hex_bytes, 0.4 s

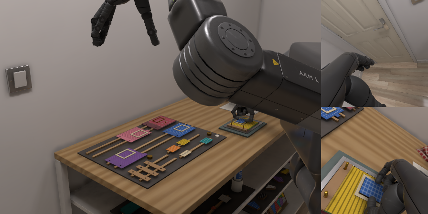R 392 628 1487, -10 99 -11, -76 0 65, 18, tips 17 23 107, 17 69 108, 6 44 64, -10 41 58, -21 41 53. L -70 115 715, 0 100 0, 100 0 -9, 96, tips 15 12 123, 21 -106 124, 4 -106 125, -13 -107 122, -28 -104 102. Base. Camera 646, 0 35 94, 100 0 0

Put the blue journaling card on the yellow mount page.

8008008008108037F5D8A7FE7F580E7F781780E80080080080180C7F1800800800800800800800800800000800800800800800800800800800800800800800800800800800800
